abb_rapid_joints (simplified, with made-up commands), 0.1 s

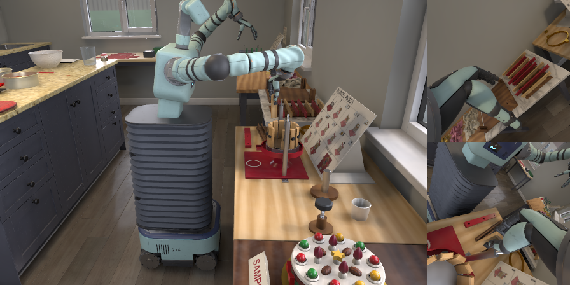R joints 90 81 -71 88 -78 109 59, 472 -291 264, 0 0 -100, -40 91 0, 5, tips 12 29 105, 17 46 106, 4 47 105. L joints -9 100 64 110 138 -116 66, 378 415 429, 0 0 -100, -100 0 0, 81, tips 13 10 103, 18 -89 104, 3 -90 105. Torso joints 202. Base. Camera 322 -1637 629, -7 92 -39, 100 6 -2
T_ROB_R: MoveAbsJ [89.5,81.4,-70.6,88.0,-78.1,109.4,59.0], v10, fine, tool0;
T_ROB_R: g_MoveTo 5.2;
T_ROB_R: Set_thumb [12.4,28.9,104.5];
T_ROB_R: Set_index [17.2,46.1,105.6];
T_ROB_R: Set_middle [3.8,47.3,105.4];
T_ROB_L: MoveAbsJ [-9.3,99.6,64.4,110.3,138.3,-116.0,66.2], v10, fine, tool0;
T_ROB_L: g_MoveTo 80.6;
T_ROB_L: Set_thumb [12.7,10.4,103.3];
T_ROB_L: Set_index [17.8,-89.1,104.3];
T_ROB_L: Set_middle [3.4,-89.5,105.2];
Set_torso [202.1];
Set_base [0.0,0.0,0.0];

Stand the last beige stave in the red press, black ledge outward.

T_ROB_R: MoveAbsJ [87.4,87.8,-68.5,87.9,-75.3,104.6,68.4], v300, fine, tool0;
T_ROB_R: g_MoveTo 0.0;
T_ROB_R: Set_thumb [13.9,44.0,99.8];
T_ROB_R: Set_index [16.7,35.9,101.5];
T_ROB_R: Set_middle [3.2,42.5,103.4];
